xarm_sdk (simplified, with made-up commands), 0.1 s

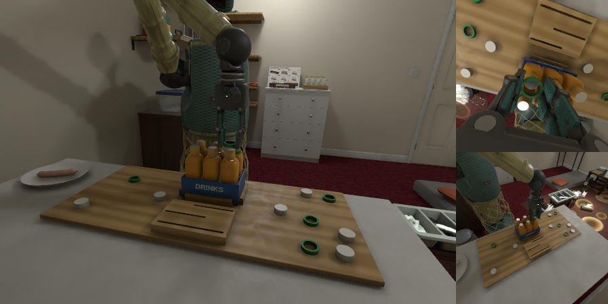R 757 31 201, 0 0 -100, -29 -96 0, 34. Camera 1374 -22 373, -95 7 -32, 7 100 3
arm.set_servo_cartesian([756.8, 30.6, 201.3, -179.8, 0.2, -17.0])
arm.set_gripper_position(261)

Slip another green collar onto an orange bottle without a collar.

arm.set_servo_cartesian([757.0, 30.4, 194.3, -179.8, 0.1, -17.0])
arm.set_gripper_position(2)
